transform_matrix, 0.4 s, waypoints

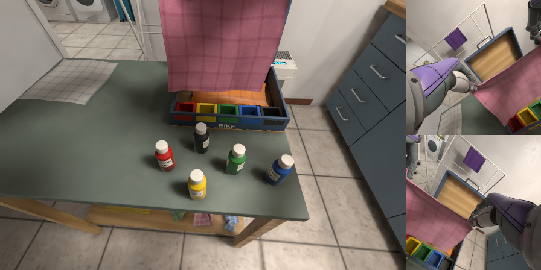R 574 -96 351, 21 1 -98, 98 6 21, 0, tips 16 49 124, 21 61 126, 4 59 125, -13 56 120. L 575 105 352, 21 -1 -98, -98 5 -21, 0, tips 14 -50 124, 21 -60 126, 4 -58 125, -13 -56 121. Base. Head 5 52. Camera 190 6 394, 61 5 -79, 9 -100 0
right matrix: -0.060 0.977 0.205 0.574 0.998 0.059 0.011 -0.096 -0.001 0.206 -0.979 0.351; gripper: 0.000; thumb: 0.016 0.049 0.124; index: 0.021 0.061 0.126; middle: 0.004 0.059 0.125; ring: -0.013 0.056 0.120
left matrix: -0.052 -0.977 0.208 0.575 -0.999 0.050 -0.013 0.105 0.002 -0.209 -0.978 0.352; gripper: 0.000; thumb: 0.014 -0.050 0.124; index: 0.021 -0.060 0.126; middle: 0.004 -0.058 0.125; ring: -0.013 -0.056 0.121
base: 0.000 0.000 0.000
head: 0.087 0.907

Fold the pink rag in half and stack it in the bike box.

right matrix: -0.060 0.977 0.206 0.574 0.998 0.059 0.010 -0.095 -0.002 0.206 -0.979 0.352; thumb: 0.017 0.064 0.118; index: 0.020 0.049 0.122; middle: 0.004 0.056 0.123; ring: -0.013 0.055 0.120
left matrix: -0.051 -0.977 0.209 0.575 -0.999 0.050 -0.014 0.105 0.003 -0.209 -0.978 0.352; thumb: 0.017 -0.064 0.118; index: 0.021 -0.047 0.122; middle: 0.004 -0.054 0.123; ring: -0.013 -0.056 0.120
base: 0.024 -0.039 0.000
head: 0.089 0.907
